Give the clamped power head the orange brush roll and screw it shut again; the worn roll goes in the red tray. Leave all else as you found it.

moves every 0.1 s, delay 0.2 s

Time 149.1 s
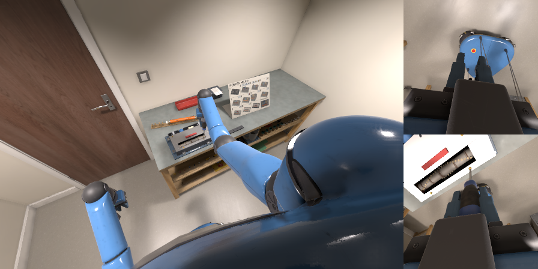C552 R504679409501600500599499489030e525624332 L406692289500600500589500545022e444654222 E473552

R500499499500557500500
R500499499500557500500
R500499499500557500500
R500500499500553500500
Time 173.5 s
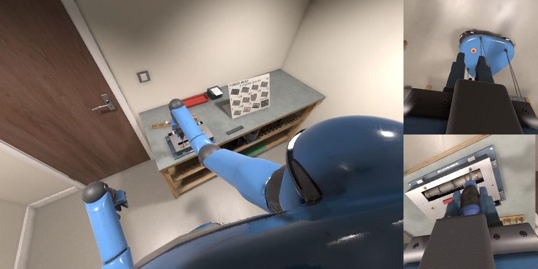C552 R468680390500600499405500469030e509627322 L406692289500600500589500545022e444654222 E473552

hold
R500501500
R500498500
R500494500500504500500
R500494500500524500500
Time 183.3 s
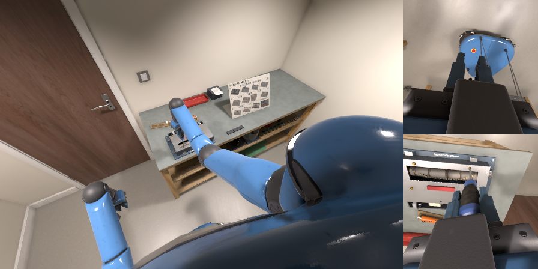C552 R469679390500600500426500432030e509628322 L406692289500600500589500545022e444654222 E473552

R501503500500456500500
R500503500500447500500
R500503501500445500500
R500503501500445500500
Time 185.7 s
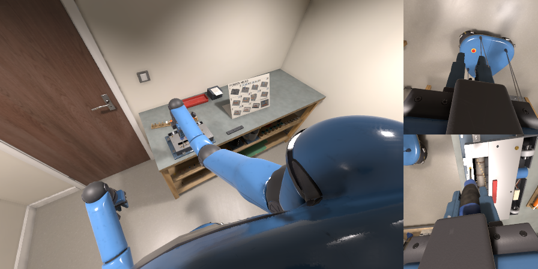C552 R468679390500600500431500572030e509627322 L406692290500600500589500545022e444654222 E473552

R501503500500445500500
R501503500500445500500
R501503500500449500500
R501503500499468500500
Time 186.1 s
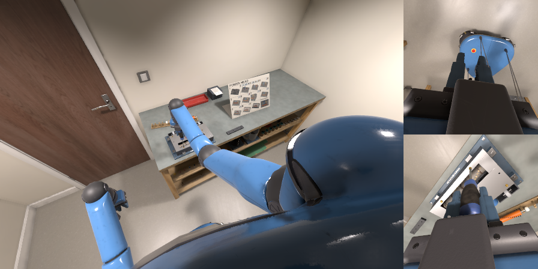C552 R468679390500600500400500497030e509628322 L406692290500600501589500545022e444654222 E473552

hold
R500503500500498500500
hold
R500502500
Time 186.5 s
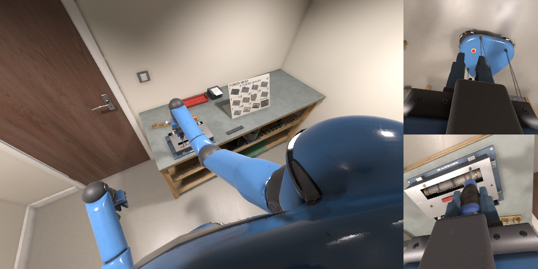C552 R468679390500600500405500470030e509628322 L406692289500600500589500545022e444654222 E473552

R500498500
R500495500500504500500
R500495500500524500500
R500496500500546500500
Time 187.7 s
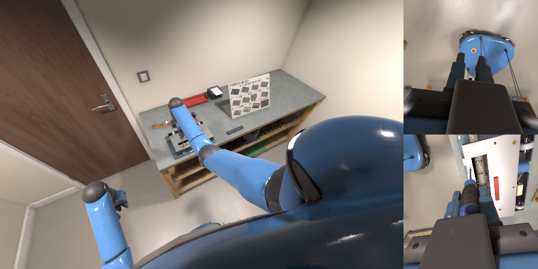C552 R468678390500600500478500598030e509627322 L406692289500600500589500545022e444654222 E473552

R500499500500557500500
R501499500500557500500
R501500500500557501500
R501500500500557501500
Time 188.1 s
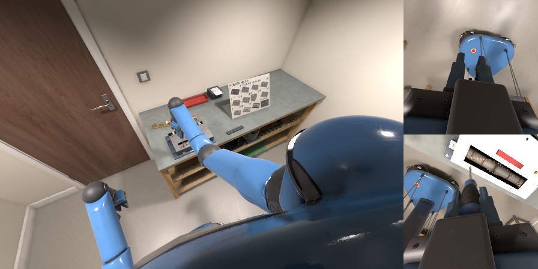C552 R468678390501600500561499580030e509627322 L406692289500600500589500545022e444654222 E473552

R501500500500557500500
R500499500500556500500
R500499500500557500500
R500499499500557501500
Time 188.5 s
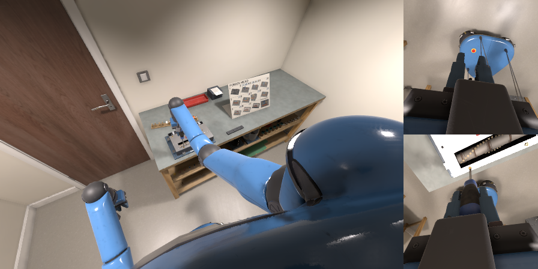C552 R468678391501600500600499506030e509627322 L406692289500600500589500545022e444654222 E473552

R501499499500557501500
R501500499500557500500
R500500500500557500500
R500500500500553500500
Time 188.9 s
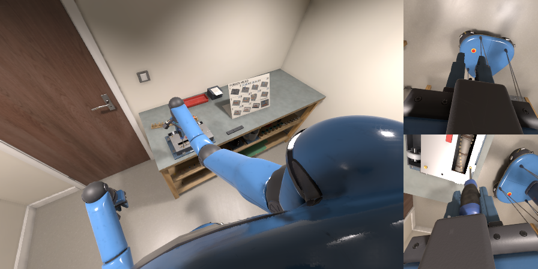C552 R469678390500600500568500427030e509627322 L406692289500600500589500545022e444654222 E473552

R500503499500533500500
R500506499500507500500
R500505500500478500500
R500502500500455500500
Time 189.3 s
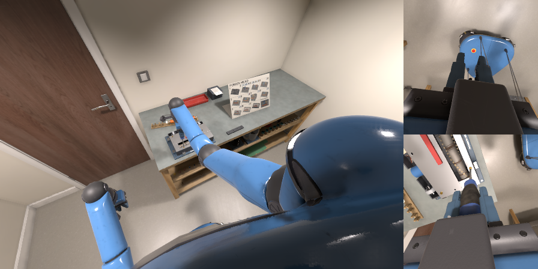C552 R469679390500600500526500404030e509627322 L406692289500600500589500545022e444654222 E473552

R500502500500444500500
R500502500500442500500
R500502501500442500500
R500502501500442500500
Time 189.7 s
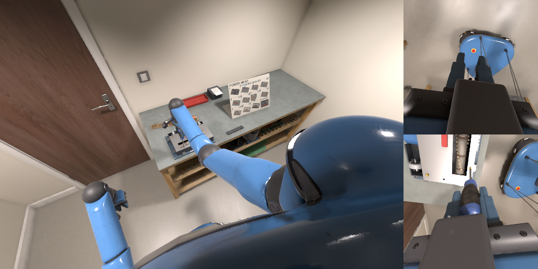C552 R468679391500600500586500448030e509627322 L406692289500600500589500545022e444654222 E473552

R500502500500442500500
R500502500500442500500
R499502500500442500500
R499502500500442500500
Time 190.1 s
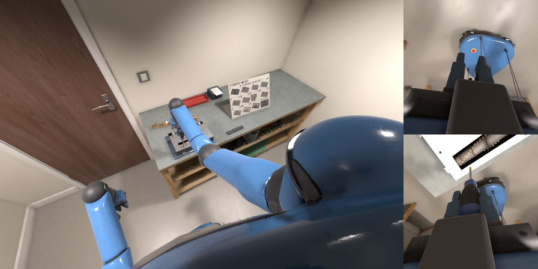C552 R468679391500600500595500532030e509627323 L406692289500600500589500545022e444654222 E473552

R500502499500442500500
R500502499500442500500
R500502499500442500500
R500502500500442500500
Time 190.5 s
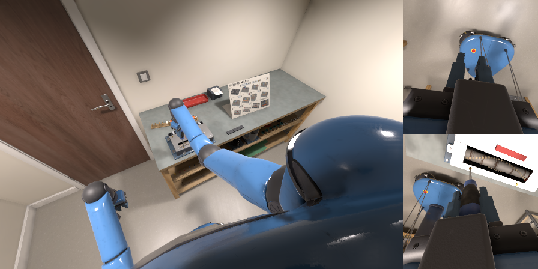C552 R468679391500600500536500593030e509627322 L406692289500600500589500545022e444654222 E473552

R500502500500442500500
R500502499500442500500
R500502499500443500500
R500502499500443500500
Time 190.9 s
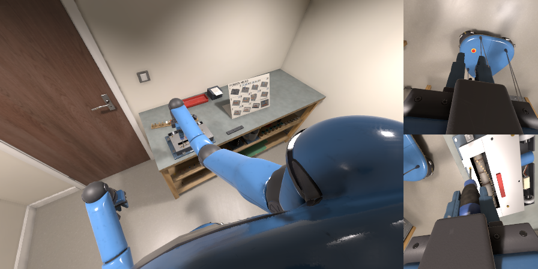C552 R468679391500600500452500588030e509627322 L406692289500600500589500545022e444654222 E473552

R501502499500442500500
R501502500500442500500
R501502500500442500500
R501502500500446500500
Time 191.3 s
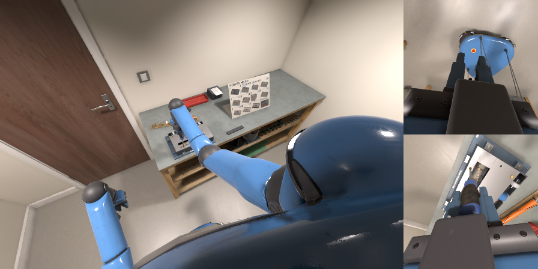C552 R468679390500600500402500521030e509628322 L406692289500600500589500545022e444654222 E473552

R501502500500466500500
hold
R500502500500497500500
hold
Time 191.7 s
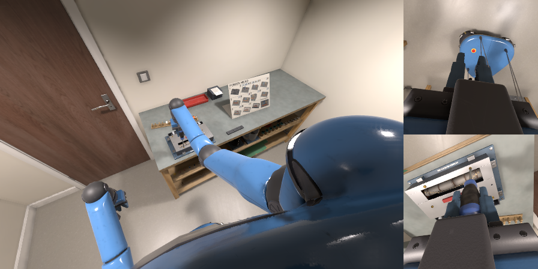C552 R468679390500600500405500470030e509628322 L406692289500600500589500545022e444654222 E473552

hold
R500498500
R500494500500503500500
R500494500500522500500
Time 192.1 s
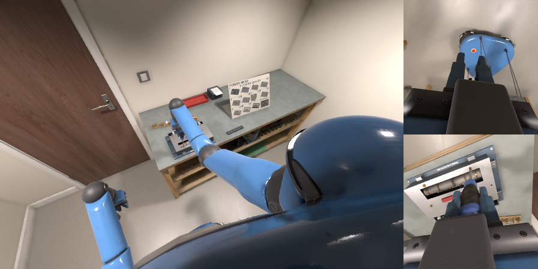C552 R468679390500600500405500469030e509628322 L406692289500600500589500545022e444654222 E473552

R500497499500542500500
R500499499500551500500
R500499500500552500500
R499499500500552500500
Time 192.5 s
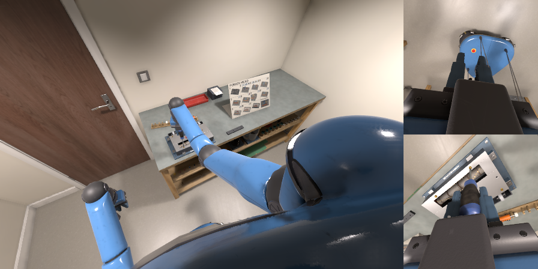C552 R468678390500600500402500522030e509628322 L406692289500600500589500545022e444654222 E473552

R499499500500553500500
R500500500500553500500
R500500500500552500500
R500499500500552500500
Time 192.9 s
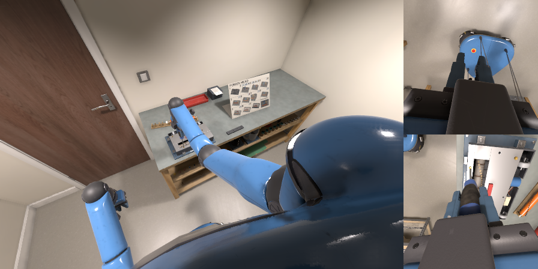C552 R468678390500600500448500585030e509627322 L406692289500600500589500545022e444654222 E473552

R500499500500553500500
R501499500500553500500
R501499501500552501500
R500500501500552501500
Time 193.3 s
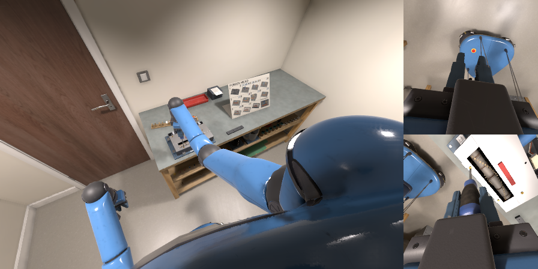C552 R468678390501600500526500597030e509627322 L406692289500600500589500545022e444654222 E473552

R500500500500553500500
R500499499500552500500
R501500499500549500500
R501504500500530500500
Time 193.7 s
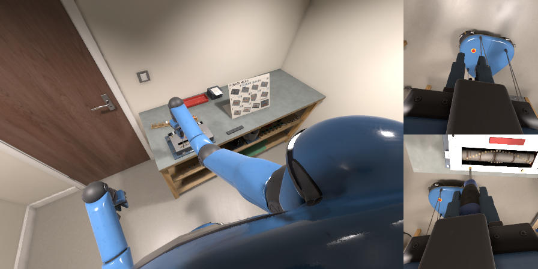C552 R468678391500600500587500549030e509627322 L406692289500600500589500545022e444654222 E473552

R500506500500506500500
R500504500500478500500
R500502500500455500500
R500502499500445500500
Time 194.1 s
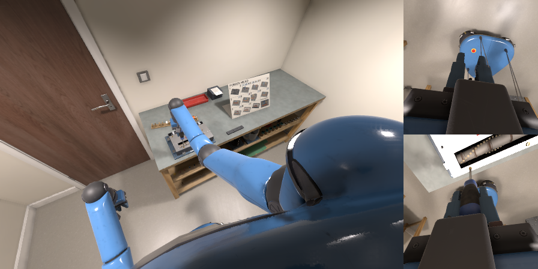C552 R468679391501600500592499539030e509627322 L406692289500600500589500545022e444654222 E473552

R500502499500443500500
R500502499500443500500
R500502500500443500500
R500502500500443500500
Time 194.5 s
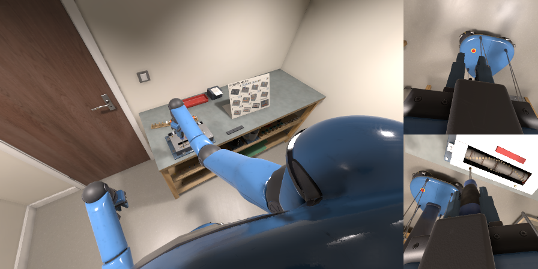C552 R468679391500600500532500595030e509628322 L406692289500600500589500545022e444654222 E473552

R500502499500447500500
R500502499500467500500
hold
R500502500500498500500
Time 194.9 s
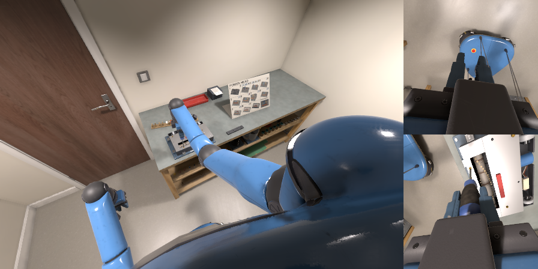C552 R468679390500600500463500593030e509628322 L406692289500600500589500545022e444654222 E473552

hold
E502500
E515501
E541503
E573504
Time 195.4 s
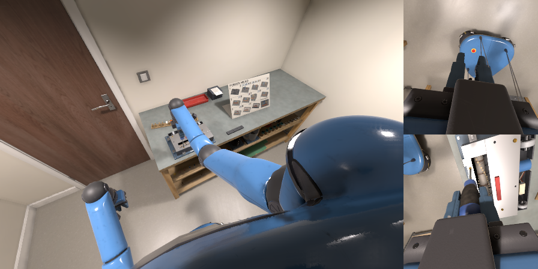C552 R469679391500600500462500592030e510627322 L406692290500600500589500545022e444654223 E473552

E604506
E628507
E643508
E647508
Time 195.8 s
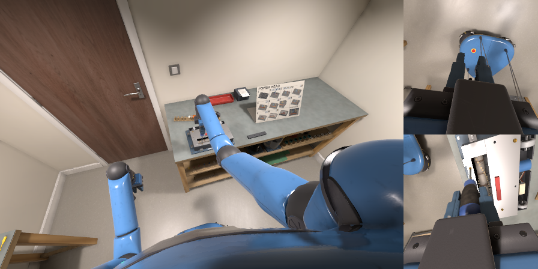C553 R522679393500600500493500600030e539627315 L430692318500600501599500514022e444654241 E492553

E640508
E622507
E595506
E560504
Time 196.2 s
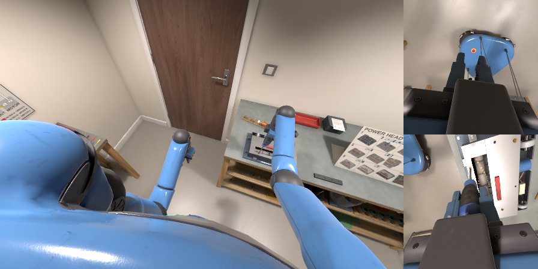C555 R613678349500600500553500585030e580626276 L494691343500600500588500453022e461653273 E528555

hold
hold
hold
hold
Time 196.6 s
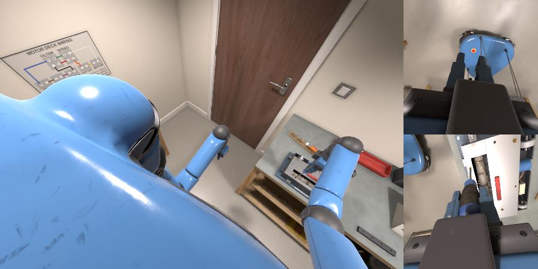C556 R640678315500600500574500567030e589626254 L524691341500600500572500431022e473653282 E544556

hold
hold
R500490500 L509507509
R500477500 L517513519
R500466500 L520515522
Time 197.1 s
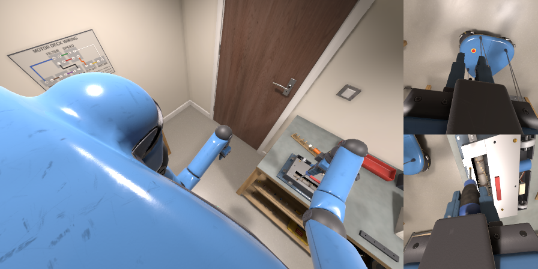C556 R641676315500600500574499567030e589626253 L526692342500600500572500431022e475653284 E544556

R499464499 L518514521
R495480493500504500500 L511508513500500500500
R491503485501507499500 L503502504
R486524477502509499500
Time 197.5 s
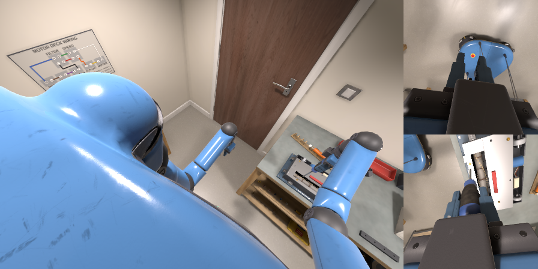C556 R639664313500600501576499565030e589626253 L533698350500600500572500431022e481651291 E544556

R483535472503511498500
R481539469503512498500
R479538468502512499500
R476536467502513499500
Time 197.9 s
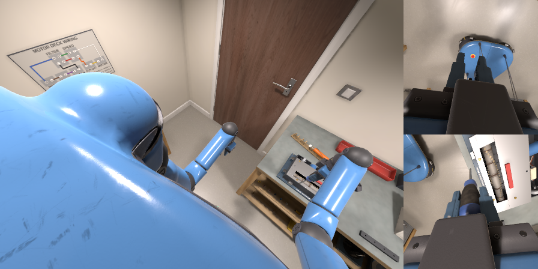C556 R633678302504600504585495552030e580639241 L533698350500600500572500431022e481652291 E544556

R475533465503513498500
R473529463503513499500
R471525462503513499500
R470521460503513499500
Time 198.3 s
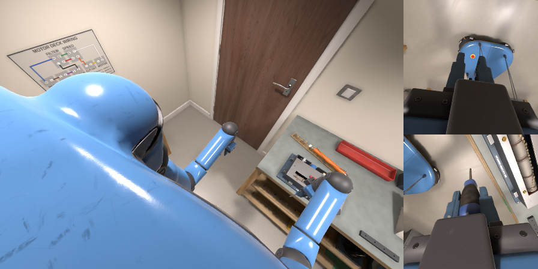C556 R622692286507599508594491534030e565649223 L533698350500600500572500431022e481652291 E544556

R469517459503513499500
R467513459504513499500
R466510459504513499500
R467507460503513500500
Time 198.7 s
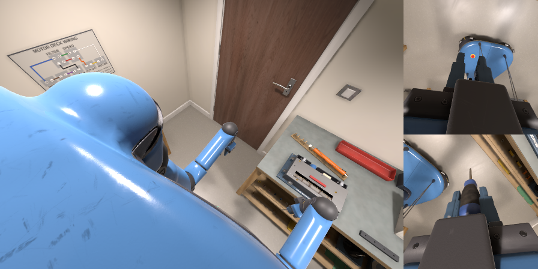C556 R608700269511599511598488514030e548653204 L533698350500600500572500431022e481652291 E544556

R468506462503514500500
R471511465502515501500
R474517468501516503500
R476523470500517504500 L500500500
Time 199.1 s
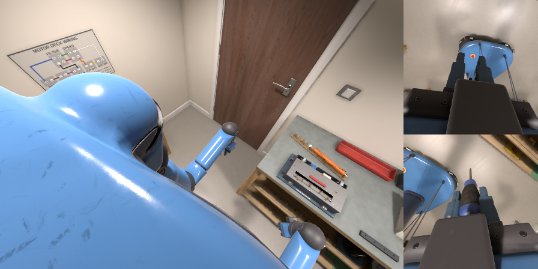C556 R594704252513598513599488491030e531650186 L533698350500600500572500431022e481652291 E544556

R477527472499517505500
R476529472498517505500
R475528471498518505500
R473527469498518505500
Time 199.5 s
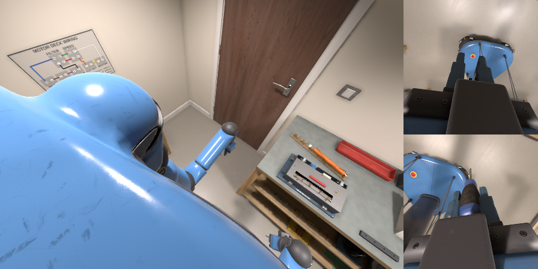C556 R584716239509599509594494466030e522645178 L533698350500600500572500431022e481652291 E544556

R471526469498518504500
R470524469498518504500
R469522468497517504500
R466521468497518504500
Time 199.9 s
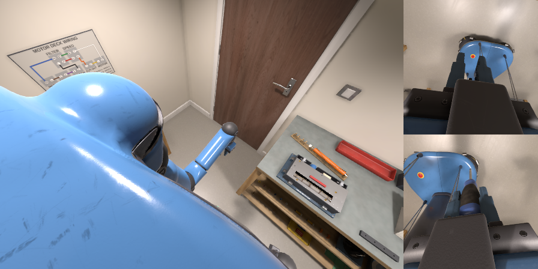C556 R571727226505600504581499441030e514640172 L533698350500600500572500431022e481652291 E544556

R468518470497517504500
R480510481498510502500
hold
hold
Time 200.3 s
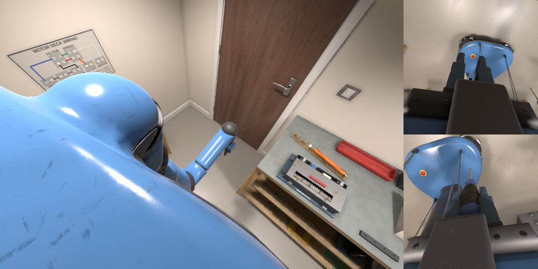C556 R559735214500600500566500425030e508635167 L533698350500600500572500431022e481652291 E544556

hold
hold
hold
hold
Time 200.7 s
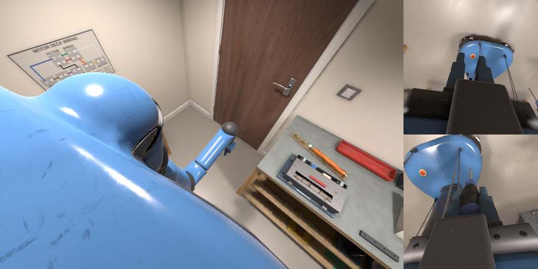C556 R559735213500600499566499425030e508635167 L533698350500600500572500431022e481652291 E544556

B501498500
R500500500 B503493500
B506486500
B509480500
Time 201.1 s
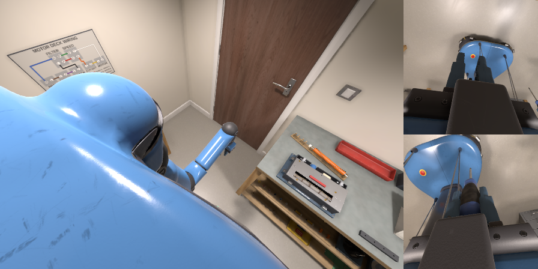C556 R559735213501600499566499425030e510635166 L534698350500600500572500431022e482652291 E544556

R503501499501500501500 B511474500
B514469500
B516463500
R500499500 B518459500
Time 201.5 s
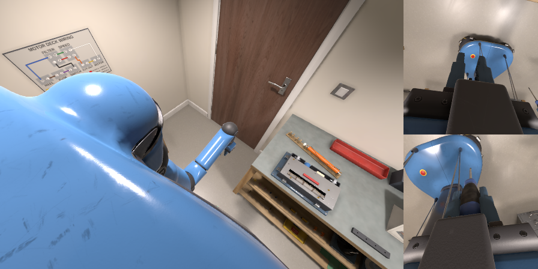C556 R559735214500600500566500425030e508635168 L533698350500600500572500431022e481652291 E544556

B520454499
B522450499
B524446500
B525443500
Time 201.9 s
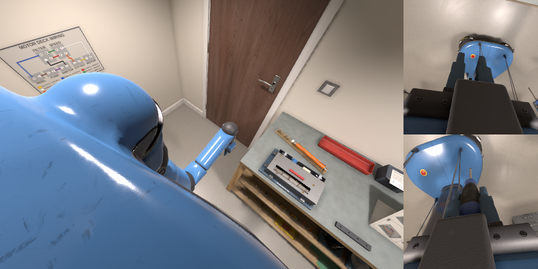C556 R559735213500600500566500425030e508635167 L534698350500600500572500431022e482652291 E544556

B527440500
B528438500
B528436499
B528435499
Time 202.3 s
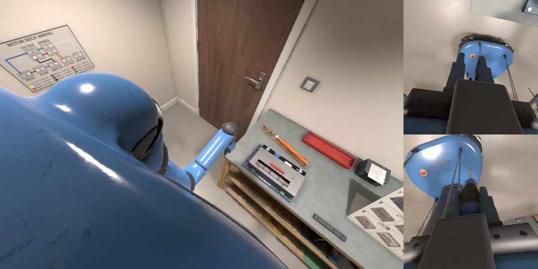C556 R559735214500600500566500425030e508635168 L533698350500600500572500431022e481652291 E544556

B529434500
B529435500
B528436500
B528437500
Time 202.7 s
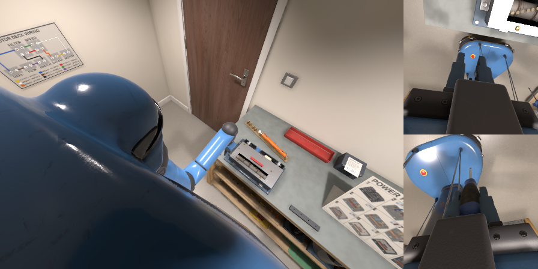C556 R559735214500600500566500425030e507635168 L533698350500600500572500431022e481652291 E544556

B527438499
B526441499
B525444500
B523447500
